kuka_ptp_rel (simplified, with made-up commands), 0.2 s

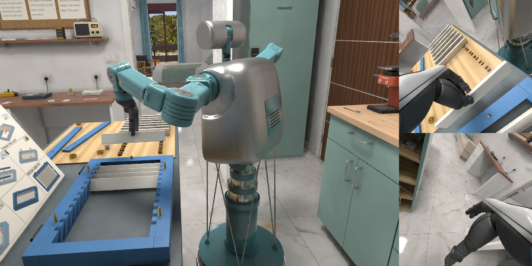R joints 28 112 -79 143 -10 -32 102, 261 -394 795, -8 0 -100, 100 0 -8, 96, tips 15 -12 123, 21 106 124, 4 106 125. L joints 102 118 -73 130 113 -90 -38, 246 444 1004, -19 25 -95, -57 76 31, 3, tips 15 -39 125, 22 -57 125, 4 -57 125. Torso joints 245. Base. Camera -499 1140 1340, 52 -79 -33, -84 -54 -2

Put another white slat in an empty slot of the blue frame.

R: PTP_REL {A1 -0.02, A2 -0.01, A3 0.03, A4 0.05, A5 0.04, A6 -0.07, A7 -0.04}
L: PTP_REL {A1 -1.35, A2 4.41, A3 0.35, A4 -3.84, A5 -1.96, A6 -4.19, A7 -8.12}
L: GRIP(0.0)
